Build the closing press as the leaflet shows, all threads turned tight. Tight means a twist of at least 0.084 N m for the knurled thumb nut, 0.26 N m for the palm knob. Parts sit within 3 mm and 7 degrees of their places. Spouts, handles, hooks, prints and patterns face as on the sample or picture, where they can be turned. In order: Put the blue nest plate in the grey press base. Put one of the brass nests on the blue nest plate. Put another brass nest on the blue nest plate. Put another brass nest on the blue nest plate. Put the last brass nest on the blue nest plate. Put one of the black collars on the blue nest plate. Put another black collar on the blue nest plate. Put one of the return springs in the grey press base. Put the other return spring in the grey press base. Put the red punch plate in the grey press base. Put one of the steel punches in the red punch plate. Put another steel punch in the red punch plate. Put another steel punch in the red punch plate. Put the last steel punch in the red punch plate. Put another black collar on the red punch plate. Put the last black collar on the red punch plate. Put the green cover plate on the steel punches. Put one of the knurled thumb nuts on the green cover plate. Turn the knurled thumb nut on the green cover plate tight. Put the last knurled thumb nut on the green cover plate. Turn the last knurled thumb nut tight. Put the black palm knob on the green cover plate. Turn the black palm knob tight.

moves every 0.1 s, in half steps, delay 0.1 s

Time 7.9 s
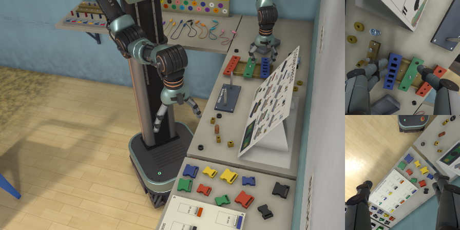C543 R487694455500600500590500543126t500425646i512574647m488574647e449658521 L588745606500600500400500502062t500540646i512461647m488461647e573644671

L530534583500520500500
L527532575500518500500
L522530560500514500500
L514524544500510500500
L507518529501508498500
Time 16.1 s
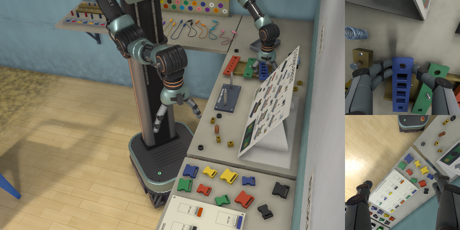C543 R487694455500600500590500543126t500425646i512574647m488574647e449658521 L593767604500600500402500517038t500528645i512472646m488472645e557667662

hold
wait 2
L499498502t500489497i500508498m500508499
L499496502t500497500i500502500m500502500
Lt500501500i500499500m500499500
L496496503t500503500i500498500m500498500
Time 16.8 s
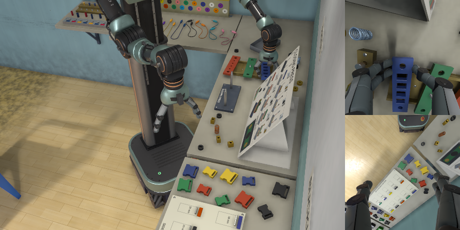C543 R487694455500600500590500543126t500425646i512574647m488574647e449658521 L594767604500600499402500517039t500528645i512472646m488472646e557667662

L496486503t500503500i500497500m500497500
L497474505t500506500i500495500m500495500
L502458522t500509500i500492500m500491500
L506448542m500493500
L509456567i500495500
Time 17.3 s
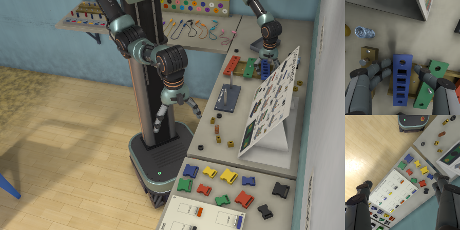C543 R487694455500600500590500543126t500425646i512574647m488574647e449658521 L595762606500600500402500517051t500535646i512467646m488467646e560662665

L509474578500498500500i500497500
L509490574
L507498557m500499501
L504504539
L502506522
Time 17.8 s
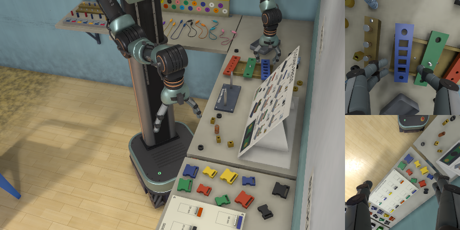C543 R487694455500600500590500543126t500425646i512574647m488574647e449658521 L597756623500600500401500516061t500540646i512462646m488462646e571642674

hold
L498500503
hold
hold
L499510502t500496500i500504500m500504500
L499522502500502500500t500495500i500505500m500505500
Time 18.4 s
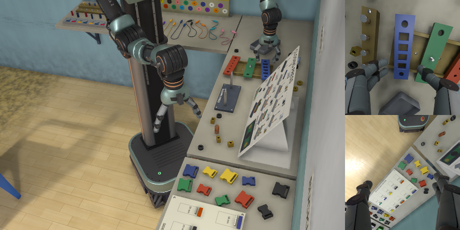C543 R487694455500600500590500543126t500425646i512574647m488574647e449658521 L598758626500600500401500517061t500540646i512462646m488461647e571641674

L499534502t500495500m500505500
L499540502t500495500i500505500m500505500
L497534501t500495500i500505500m500505500
L496522500t500495500i500505500m500506500
L497508501t500495500i500505500m500506500
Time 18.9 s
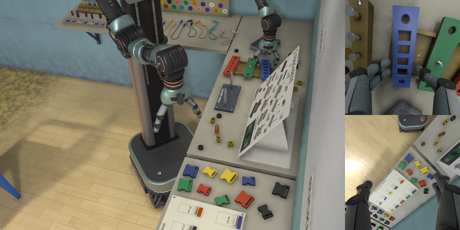C543 R487694455500600500590500543126t500425646i512574647m488574647e449658521 L598766626500600500402500517048t500533646i512468646m488467647e564653672

Lt500495500i500505500m500506500
Lt500498500i500505500m500502500
Lt500495499i500503500m500504499
Lt500484495i500510497m500512496
Lt500475491i500518495m500520494
L497486501t500472489i500520493m500522493
L495470497500502500500i500521494m500522493
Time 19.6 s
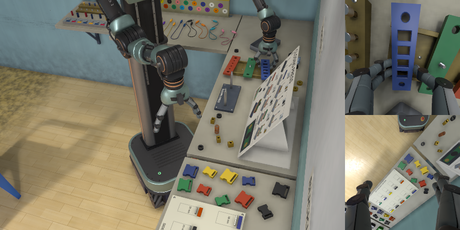C543 R487694455500600500590500543126t500425646i512574647m488574647e449658521 L598768626500600500402500517038t500528645i512473646m488473647e563654672

L483450481500504500500
L466438458500504500500
L450436438500506500500
L438442422500506500500
L432452417500506500500
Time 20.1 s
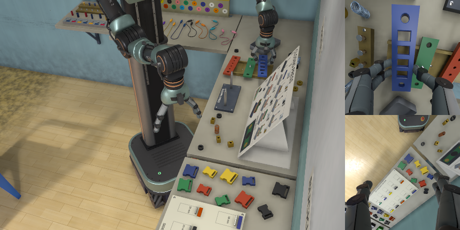C543 R487694455500600500590500543126t500425646i512574647m488574647e449658521 L591754616500600500402500521038t500527645i512473647m488473647e569645674

L431456414500506500500
L433460415499506502500
L431462414499506502500
L431464414500508500500
L430466411500508500500
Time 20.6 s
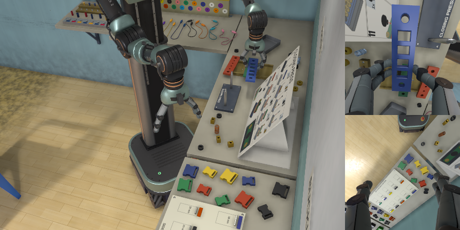C543 R487694455500600500590500543126t500425646i512574647m488574647e449658521 L573744594500600500404500527037t500527645i512473647m488473647e558661669

L433468415500506500500
L436472421500506500500
L444480432
L456488448500504500500
L470494467
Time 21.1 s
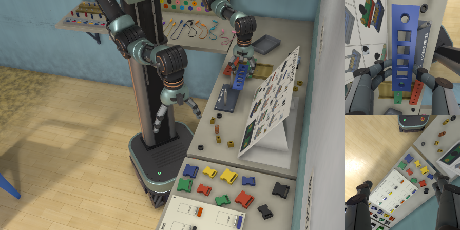C543 R487694455500600500590500543126t500425646i512574647m488574647e449658521 L557738573500600500405500531038t500527645i512473647m488473647e532682649

L483500481497502501500
L492502493
hold
hold
hold
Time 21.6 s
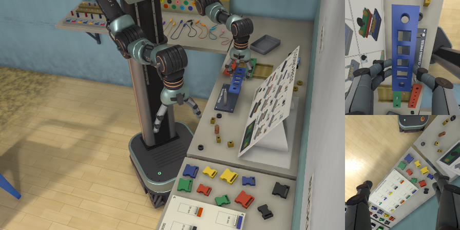C543 R487694455500600500590500543126t500425646i512574647m488574647e449658521 L554738569500600500406500533038t500527645i512473647m488473647e524685643

hold
hold
hold
L499498502
hold
L499498502
L499498502
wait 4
Lt500474490i500522492
hold
hold
L490498510
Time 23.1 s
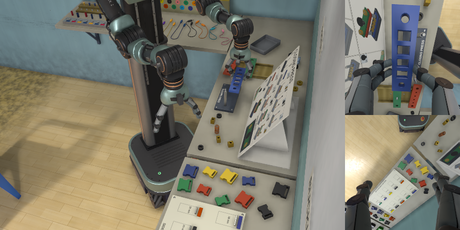C543 R487694455500600500590500543126t500425646i512574647m488574647e449658521 L555738569500600500406500533037t500528645i512473646m488473647e524685643

L479500521
L469504531498500499500
L464506535496500500500
L468506533496500500500
L477506521
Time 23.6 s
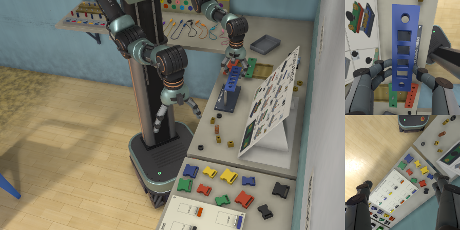C543 R487694455500600500590500543126t500425646i512574647m488574647e449658521 L549739574500600498406500533037t500528645i512473646m488473646e519683649

L486506513497500501500
L493510508497500501500
L497516505
L498526503
L496536503
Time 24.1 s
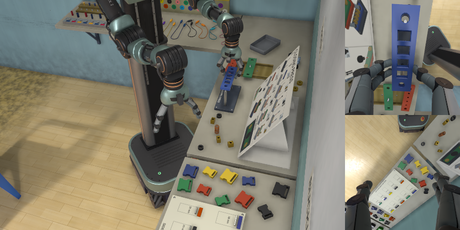C543 R487694455500600500590500543126t500425646i512574647m488574647e449658521 L546742578500600496406501533037t500528645i512473646m488473647e515682653

L499548502
L499566502503500499500
L499580502505500498500
L497576501
L499560502503500499500
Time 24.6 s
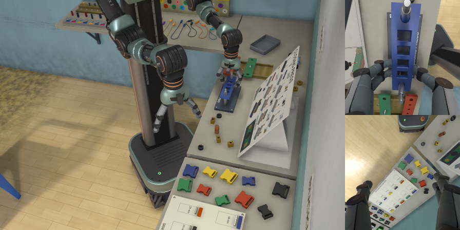C543 R487694455500600500590500543126t500425646i512574647m488574647e449658521 L546758578500600498406500533037t500528645i512473646m488473646e513683650

L499540502
L499524502
L499508502
hold
L497504501502500501500
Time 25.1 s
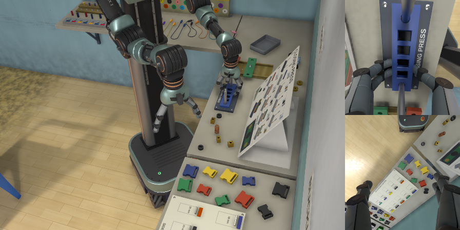C543 R487694455500600500590500543126t500425646i512574647m488574647e449658521 L546767578500600500406501533037t500528645i512473646m488473646e513684646

hold
hold
Lt500480493i500516495m500516496
Lt500493498i500506499m500506499
Lt500501500i500499500m500499500
L499500502t500502500i500498500m500498500
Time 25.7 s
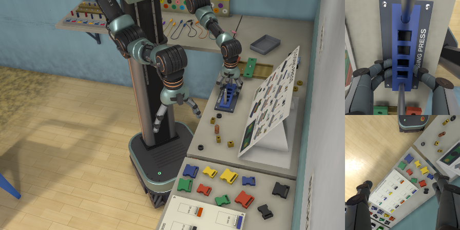C543 R487694455500600500590500543126t500425646i512574647m488574647e449658521 L546767578501600500405500533039t500529645i512473646m488473646e513684646

L499490502t500503500i500496500m500496500
L500476504t500504500i500496500m500496500
L500452516500496500500t500506500i500493500m500493500
L504438534500490500500i500495500
L519444561500482500500
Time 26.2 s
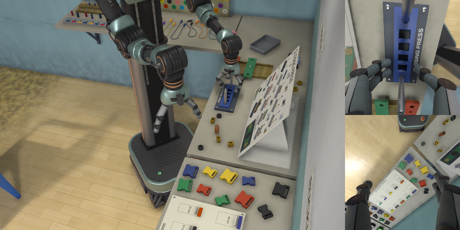C543 R487694454500600500590500543126t500425646i512574647m488574647e449658521 L546761580500600500405500531050t500535645i512467646m488467646e513683648

L540464581500476500500
L560480586500474500500
L575486578500474500500
L587490566500474500500
L593494559500474500500
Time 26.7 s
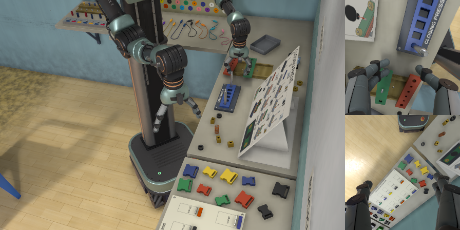C543 R487694455500600500590500543126t500425646i512574647m488574647e449658521 L560753599500600500401500510055t500537645i512465646m488464646e534671669

L598496550500474500500
L599498541500474500500
L601500536501474498500
L604502530501474498500
L602502522498476499500
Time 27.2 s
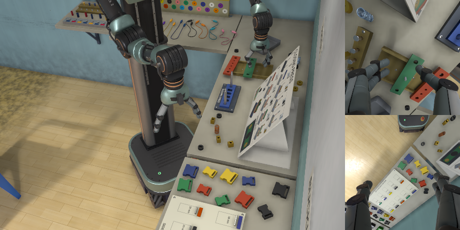C543 R487694455500600500590500543126t500425646i512574647m488574647e449658521 L586753610500600501401500486055t500537645i512465646m488464646e563652673

L606504520498474499500
L605506517501474498500
L605510512501474498500
L596512508501476498500
L588516506501478498500
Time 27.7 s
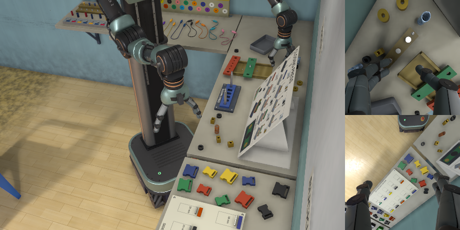C543 R487694455500600500590500543126t500425646i512574647m488574647e449658521 L615756614500600500407500464055t500537645i512465646m488464646e572651665

L571518503501482498500
L555518501499486497500
L531516501499490497500
L513514501
L502506501501498498500
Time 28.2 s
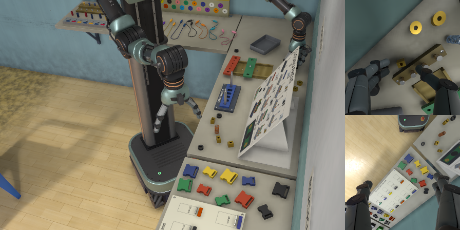C543 R487694455500600500590500543126t500425646i512574647m488574647e449658521 L630761614500600500413500451055t500537645i512465646m488464646e573660652

hold
hold
hold
L497498501
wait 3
Lt500492500i500508500m500508500
Lt500498500i500501500m500502500
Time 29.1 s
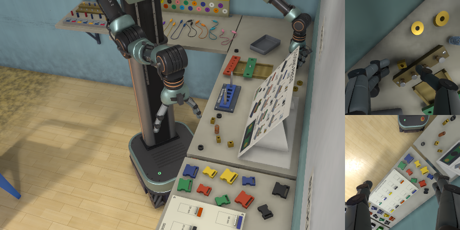C543 R487694455500600500590500543126t500425646i512574647m488574647e449658521 L630762614500600500413501451055t500537645i512465646m488464646e573661651

Lt500489498i500508499m500508499
L497496501t500495500i500504500m500505500
hold
Lt500498501i500503501m500504501
Lt500496500i500503500m500503500
Lt500486496i500511498m500511498
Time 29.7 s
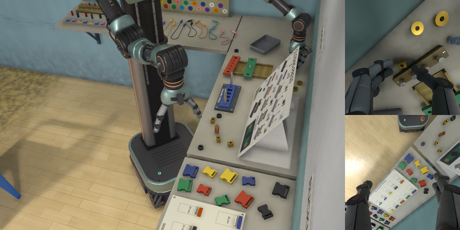C543 R487694455500600500590500543126t500425646i512574647m488574647e449658521 L630761614500600500413501451038t500528645i512472646m488473646e573661651

Lt500497500i500502500m500503500
Lt500490497i500508498m500509498
Lt500507502i500496501m500496501
Li500497501
hold
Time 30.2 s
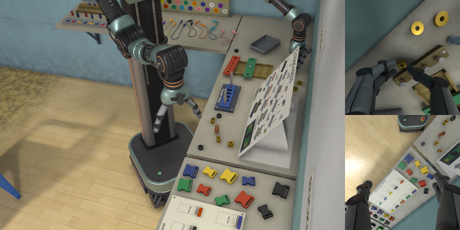C543 R487694455500600500590500543126t500425646i512574647m488574647e449658521 L630761614500600500413501451024t500520644i512479645m488479645e573661651

hold
hold
L497504501t500498500i500502500m500502500
L497514501t500487496i500510497m500510497
L497522501t500498500i500501500m500501500
L497526501t500487496i500510497m500510497
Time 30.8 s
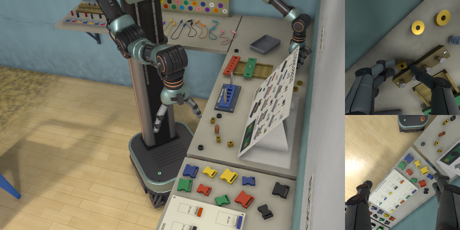C543 R487694455500600500590500543126t500425646i512574647m488574647e449658521 L630763614500600500413500451028t500523645i512478646m488478646e572662649

L496522500t500504503i500498502m500498502
L497512501t500495499i500504499m500504499
L497504501t500507503i500496502m500496502
hold
Lt500506502m500496502
